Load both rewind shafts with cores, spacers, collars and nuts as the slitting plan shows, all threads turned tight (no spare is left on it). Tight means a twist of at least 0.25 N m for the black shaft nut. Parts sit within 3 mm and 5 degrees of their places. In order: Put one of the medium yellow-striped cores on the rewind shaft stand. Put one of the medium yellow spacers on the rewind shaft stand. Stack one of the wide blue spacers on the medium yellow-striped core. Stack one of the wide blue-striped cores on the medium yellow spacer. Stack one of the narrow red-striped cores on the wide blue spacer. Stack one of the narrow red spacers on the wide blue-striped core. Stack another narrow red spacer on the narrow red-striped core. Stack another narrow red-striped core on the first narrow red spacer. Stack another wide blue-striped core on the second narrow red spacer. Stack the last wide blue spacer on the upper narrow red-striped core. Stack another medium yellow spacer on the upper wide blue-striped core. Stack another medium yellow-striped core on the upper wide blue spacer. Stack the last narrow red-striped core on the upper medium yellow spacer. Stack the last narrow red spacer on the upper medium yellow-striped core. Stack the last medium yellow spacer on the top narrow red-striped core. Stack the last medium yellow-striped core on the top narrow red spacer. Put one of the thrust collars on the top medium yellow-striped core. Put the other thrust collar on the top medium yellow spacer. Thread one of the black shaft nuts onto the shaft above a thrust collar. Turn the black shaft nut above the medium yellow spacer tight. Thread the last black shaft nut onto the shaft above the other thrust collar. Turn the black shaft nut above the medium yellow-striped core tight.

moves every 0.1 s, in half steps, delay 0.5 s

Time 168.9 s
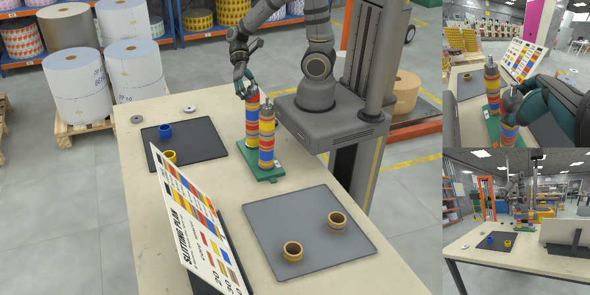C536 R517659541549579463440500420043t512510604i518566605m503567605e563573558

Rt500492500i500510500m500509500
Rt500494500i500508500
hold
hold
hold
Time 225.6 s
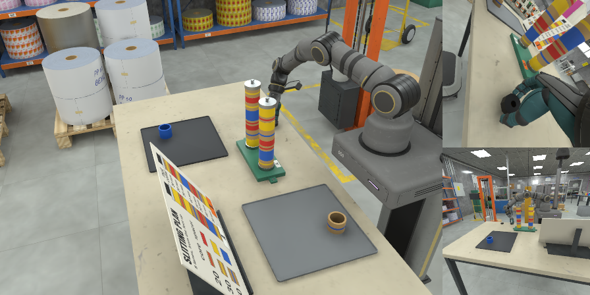C536 R541712579500600500450500413045t513509605i517567605m504568605e577623542

Rt501515497i500493498m500496498
Rt502524495i500489497m500494498
Rt502524494i500487497m500493497
Rt502524494i499485496m500491497
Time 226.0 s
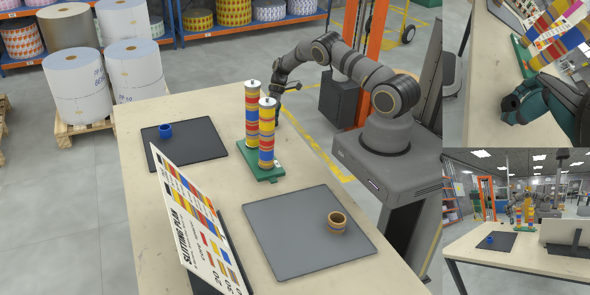C536 R541712578500600500450500413037t513512605i517562605m504563606e577623542

R498494498i499484496
R499470496500498500500
R497440490500496500500m501491498
R496410473500488500500
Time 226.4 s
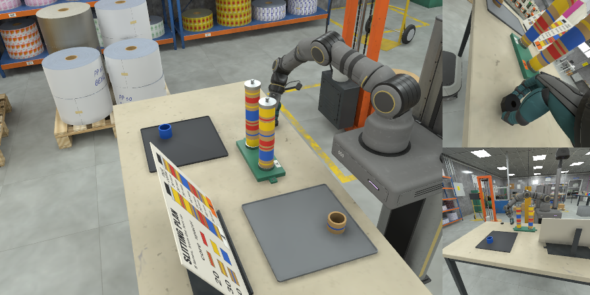C536 R541712578500600500450500413034t513514604i518560605m503562605e577623542

R494392453500482500500
R493384434500474500500
R492384422498470500500
R493388416498468500500
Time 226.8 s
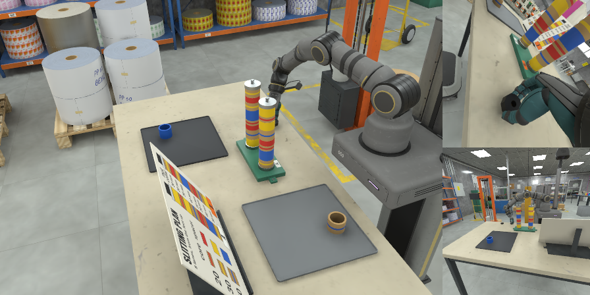C536 R541711578500600500450500413033t513515604i518560605m503561605e577622542

R494390412498468498500e509424431
R494392410498468498500e514428427
R494392408498466500500
R492394408498466500500
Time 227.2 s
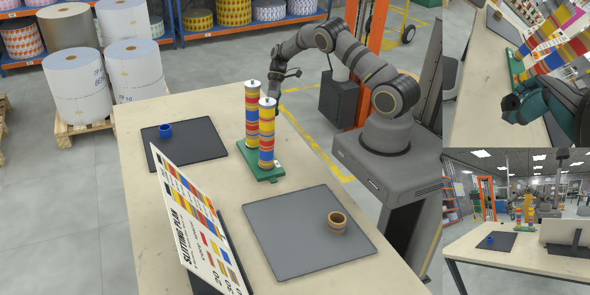C536 R540694572500600500459500409033t513515604i518560605m503561605e577608536

R490394410498468500500
R484394409500468498500
R478396408500468498500
R468402405500468498500
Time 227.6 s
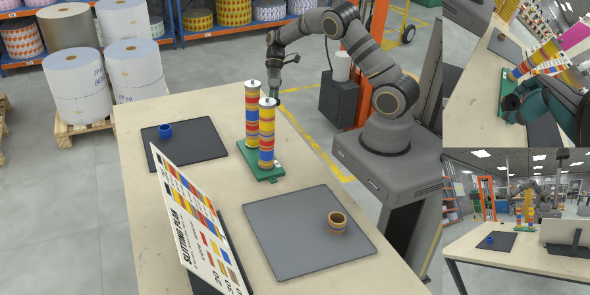C536 R539675557500600500476500403033t513515604i518560605m503561605e579594524

R460410404498468500500
R451426399498466500500
R442446393498464500500
R435470395498466500500
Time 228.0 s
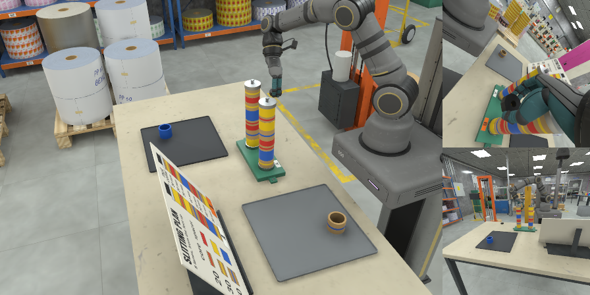C536 R537657542500600500495500400033t513515604i518560605m503561605e584584513

R437490401498468500500
R450504423498476500500
R465510447500482500500
R479508473
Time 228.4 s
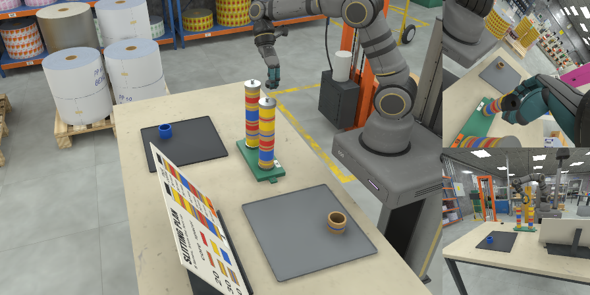C536 R531641525500600500515500401033t513515604i518560605m503561605e586581506

R491506489
hold
hold
hold
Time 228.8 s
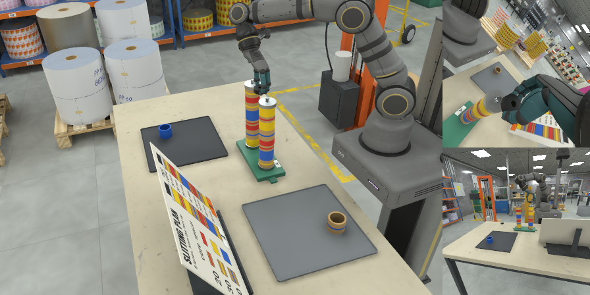C536 R520637508500600500534500406033t513515604i518560605m503561605e580583502

hold
hold
hold
R500500502
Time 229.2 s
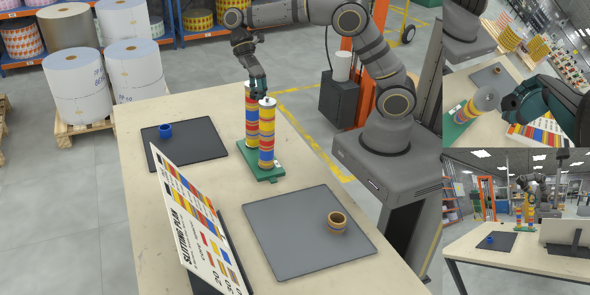C536 R518639505500600500538500407033t513515604i518560605m503561605e578584502

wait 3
R513500508
R528502514
R538504519
R540504519
R532504516
R523502511
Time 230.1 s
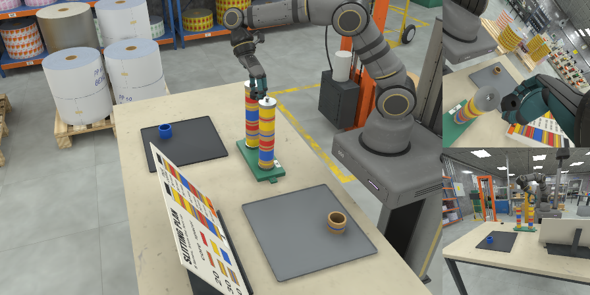C536 R518639505500600500537500407033t513515604i518560605m503561605e578584502

R513504506
R506506503
R502508500
R498508500
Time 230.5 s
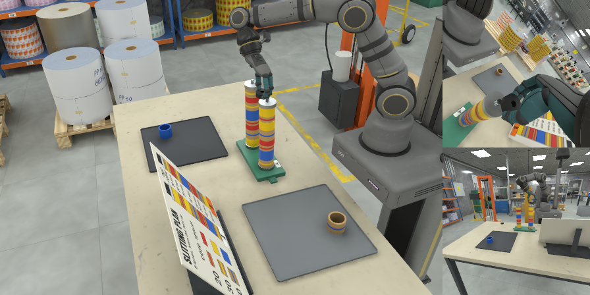C536 R523640508500600500537500407033t513515604i518560605m503561605e582582502

R498510500
R498510500
R500508500
hold
